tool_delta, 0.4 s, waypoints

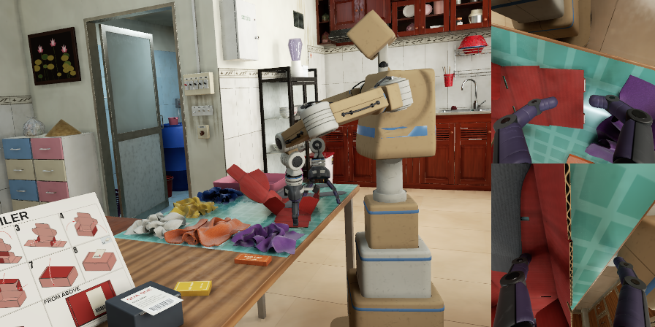R 284 469 1772, -2 97 -25, 98 -3 -20, 126, tips 0 -75 146, 0 74 146. L 152 464 1506, 3 98 18, -16 18 -97, 44, tips 0 31 130, 0 -30 131. Base. Camera 1287, -1 16 99, 100 7 0

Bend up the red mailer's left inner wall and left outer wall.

R504502505495501501491t500508503i500501500 L500501504500500500501t500500500i500500500 B500500500
